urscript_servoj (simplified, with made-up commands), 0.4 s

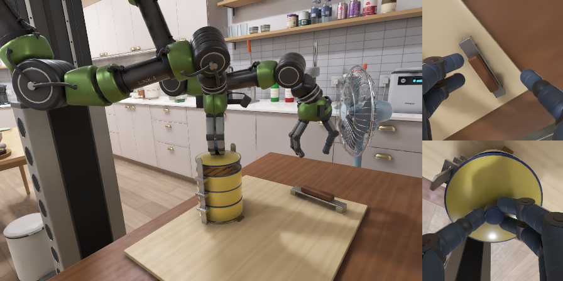R joints -39 19 85 40 -98 102, 433 150 193, 0 -1 -100, 57 -82 1, 12, tips 0 -15 144, 12 13 146, -12 14 146. L joints 14 13 85 -21 -64 -146, 585 388 143, 0 0 -100, 70 71 0, 59, tips 0 39 145, 12 -38 147, -12 -37 147. Torso joints 812. Base. Camera 831 -320 383, -64 72 -27, 76 65 -6
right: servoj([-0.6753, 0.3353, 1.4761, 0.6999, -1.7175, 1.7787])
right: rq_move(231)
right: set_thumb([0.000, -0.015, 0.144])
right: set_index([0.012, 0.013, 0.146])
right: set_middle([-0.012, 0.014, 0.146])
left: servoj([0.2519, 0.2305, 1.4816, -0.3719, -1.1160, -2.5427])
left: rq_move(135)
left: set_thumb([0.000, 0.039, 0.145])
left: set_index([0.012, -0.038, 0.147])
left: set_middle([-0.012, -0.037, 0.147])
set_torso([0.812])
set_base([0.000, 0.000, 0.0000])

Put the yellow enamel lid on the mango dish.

right: servoj([-0.6743, 0.3294, 1.4470, 0.6964, -1.6871, 1.7523])
right: rq_move(255)
right: set_thumb([0.000, -0.005, 0.141])
right: set_index([0.012, 0.005, 0.143])
right: set_middle([-0.012, 0.005, 0.143])
left: servoj([0.2522, 0.2312, 1.4801, -0.3715, -1.1156, -2.5429])
left: rq_move(134)
set_base([0.000, 0.000, 0.0003])
